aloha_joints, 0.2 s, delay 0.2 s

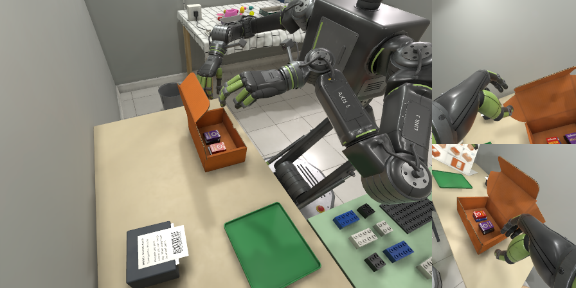R joints 40 58 -41 121 72 -56 17, 442 -152 913, -1 28 -96, 80 58 16, 40, tips 15 19 125, 21 74 125, 4 74 125, -12 75 122, -28 77 109. L joints 63 45 -57 139 17 -88 81, 484 111 1062, 56 -25 -79, -83 -11 -55, 41, tips 15 -19 124, 24 -75 125, 6 -75 126, -10 -41 66, -21 -39 59. Torso joints 382. Base. Camera 683 554 1415, -23 -65 -73, -94 33 1
[1.104, 0.780, -0.989, 2.418, 0.305, -1.534, 1.417, 0.43, 0.015, -0.019, 0.124, 0.024, -0.075, 0.125, 0.006, -0.075, 0.126, -0.010, -0.041, 0.066, -0.021, -0.039, 0.059, 0.701, 1.020, -0.724, 2.104, 1.255, -0.983, 0.288, 0.42, 0.015, 0.019, 0.125, 0.021, 0.074, 0.125, 0.004, 0.074, 0.125, -0.012, 0.075, 0.122, -0.028, 0.077, 0.109, 0.382, 0.000, 0.000, 0.000]

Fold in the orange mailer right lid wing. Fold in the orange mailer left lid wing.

[0.908, 1.157, -0.797, 2.137, 0.899, -0.865, 1.304, 0.43, 0.015, -0.018, 0.124, 0.024, -0.074, 0.125, 0.006, -0.075, 0.126, -0.010, -0.041, 0.066, -0.021, -0.039, 0.059, 0.584, 1.173, -0.572, 1.932, 1.557, -0.822, 0.343, 0.42, 0.015, 0.019, 0.125, 0.021, 0.074, 0.125, 0.004, 0.074, 0.125, -0.012, 0.075, 0.122, -0.027, 0.077, 0.109, 0.382, 0.000, 0.000, 0.000]
